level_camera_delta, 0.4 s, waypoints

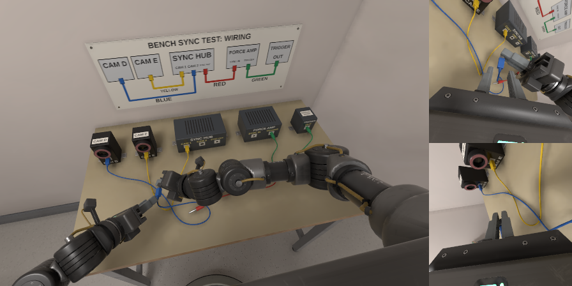R -171 606 322, -72 60 36, 64 76 2, 7. L -195 589 251, 40 51 77, 77 -64 3, 32. Base. Camera 727, 0 78 63, 100 0 0

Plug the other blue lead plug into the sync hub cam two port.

R500500500500500500493 L511513521 B500500500
